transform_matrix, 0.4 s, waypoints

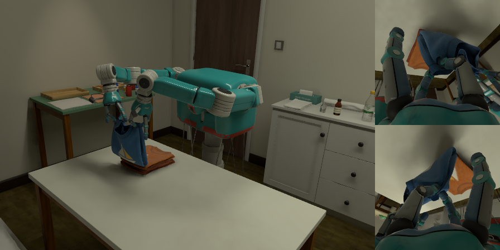R 584 -38 227, -2 28 -96, -100 -9 0, 0, tips 0 -3 122, 75 0 122, 0 11 121, -76 0 121. L 556 102 232, 4 -29 -96, 99 -11 7, 0, tips 0 9 121, 76 0 122, 0 -5 118, -75 0 122. Base. Camera 1164 1118 655, -62 -71 -33, -76 64 3
right matrix: 0.092 -0.996 -0.022 0.584 -0.955 -0.094 0.283 -0.038 -0.284 -0.005 -0.959 0.227; gripper: 0.000; thumb: 0.000 -0.003 0.122; index: 0.075 0.000 0.122; middle: 0.000 0.011 0.121; ring: -0.076 0.000 0.121
left matrix: 0.126 0.991 0.040 0.556 0.951 -0.109 -0.291 0.102 -0.284 0.075 -0.956 0.232; gripper: 0.000; thumb: 0.000 0.009 0.121; index: 0.076 0.000 0.122; middle: 0.000 -0.005 0.118; ring: -0.075 0.000 0.122
base: 0.000 0.000 0.000

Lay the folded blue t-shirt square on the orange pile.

right matrix: 0.093 -0.995 -0.023 0.581 -0.954 -0.096 0.283 -0.036 -0.284 -0.005 -0.959 0.220; thumb: 0.000 0.017 0.108; index: 0.076 0.000 0.122; middle: 0.000 -0.016 0.102; ring: -0.075 0.000 0.122
left matrix: 0.126 0.991 0.041 0.555 0.951 -0.109 -0.291 0.104 -0.284 0.076 -0.956 0.225; thumb: 0.000 -0.007 0.110; middle: 0.000 0.015 0.103; ring: -0.076 0.000 0.121
